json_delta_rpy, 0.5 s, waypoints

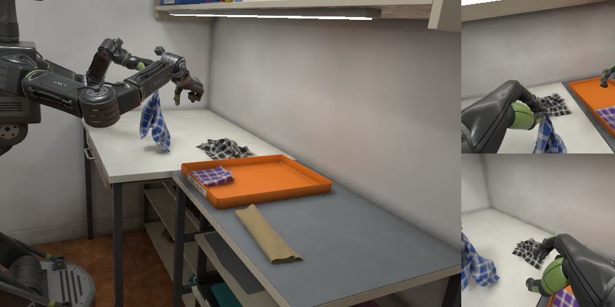R 568 -176 1060, 1 55 -84, 95 26 18, 45, tips 15 16 124, 24 77 126, 6 77 125, -10 40 66, -21 40 59. L 521 51 1083, 33 -49 -81, -94 -14 -30, 0, tips 16 -41 125, 23 -49 125, 8 -47 125, -10 -43 56, -22 -42 51. Base. Camera 93 -1503 1318, 43 85 -30, 90 -43 7

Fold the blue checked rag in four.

{"right": {"position": {"x": -22.3, "y": -10.3, "z": -45.8}, "rotation": {"roll": 15.4, "pitch": 5.5, "yaw": -10.5}, "thumb": {"thumb_x": -0.1, "thumb_y": -0.5, "thumb_z": -0.2}, "middle": {"middle_x": 0.0, "middle_y": 0.1, "middle_z": 0.0}, "ring": {"ring_x": -0.1, "ring_y": -0.1, "ring_z": -0.1}, "little": {"little_x": -0.6, "little_y": 0.1, "little_z": -0.5}}, "left": {"position": {"x": -15.3, "y": 14.2, "z": 51.0}, "rotation": {"roll": 13.1, "pitch": -6.3, "yaw": 1.7}, "thumb": {"thumb_x": 1.6, "thumb_y": -22.3, "thumb_z": -9.3}, "index": {"index_x": -2.4, "index_y": 8.6, "index_z": -3.6}, "middle": {"middle_x": -2.4, "middle_y": 10.2, "middle_z": -5.1}, "ring": {"ring_x": 0.1, "ring_y": 0.4, "ring_z": -0.1}, "little": {"little_x": 0.7, "little_y": 0.8, "little_z": 0.8}}, "base": {"forward": -0.1, "left": -0.1, "turn_left": 0.0}}
